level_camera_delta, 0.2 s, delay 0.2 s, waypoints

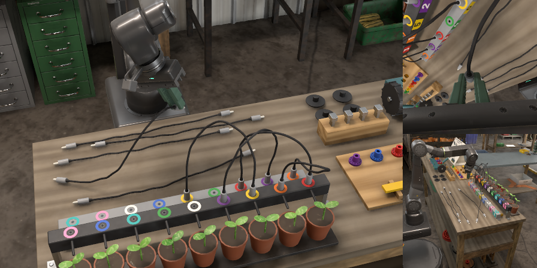R -71 823 997, 39 92 1, -84 35 41, 12. Base. Camera 1056, -1 68 73, 100 1 0

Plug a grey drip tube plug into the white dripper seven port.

R463485450481485508488 B500500500
